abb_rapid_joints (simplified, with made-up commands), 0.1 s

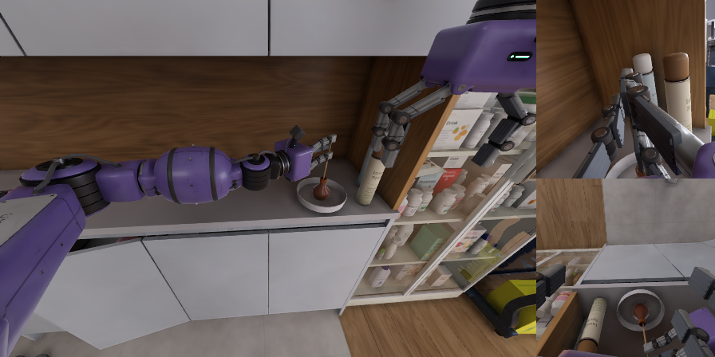R joints 152 84 -89 108 -59 102 -122, 501 -186 300, 0 0 -100, 0 100 0, 128. L joints 97 63 -67 109 -16 -23 -81, 729 -66 212, 71 -71 0, -71 -71 0, 4. Torso joints 364. Camera 209 16 436, 81 15 -56, 18 -98 0
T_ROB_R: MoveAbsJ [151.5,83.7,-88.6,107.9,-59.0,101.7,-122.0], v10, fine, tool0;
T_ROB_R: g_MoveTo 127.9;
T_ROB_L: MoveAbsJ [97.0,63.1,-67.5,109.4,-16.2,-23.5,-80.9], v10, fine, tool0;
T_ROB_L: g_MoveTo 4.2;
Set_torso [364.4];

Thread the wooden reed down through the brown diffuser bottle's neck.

T_ROB_L: MoveAbsJ [93.9,61.8,-66.0,108.6,-19.2,-23.0,-80.5], v150, fine, tool0;
T_ROB_L: g_MoveTo 0.0;
